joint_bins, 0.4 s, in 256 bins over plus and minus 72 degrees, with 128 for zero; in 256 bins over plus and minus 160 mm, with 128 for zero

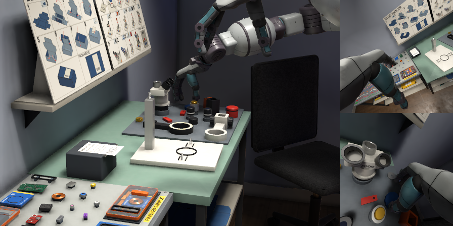R joints 107 57 -93 91 45 -70 84, 840 -428 47, -1 -1 -100, 79 -61 0, 73, tips 21 11 153, 34 105 155, 9 105 155. L joints 95 87 -35 123 85 -86 35, 568 445 426, 0 0 -100, -100 0 0, 119, tips 22 14 152, 30 -130 154, 6 -130 154. Torso joints 410. Base. Camera 435 1716 662, 21 -93 -30, -98 -22 1

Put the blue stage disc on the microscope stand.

129 135 125 134 132 147 105 163 128 128 128 128 128 128 128 128 128 128 128 128 128 128 128 128 255 128 128 128 128 128 128 128 128 128 128 128 128 128
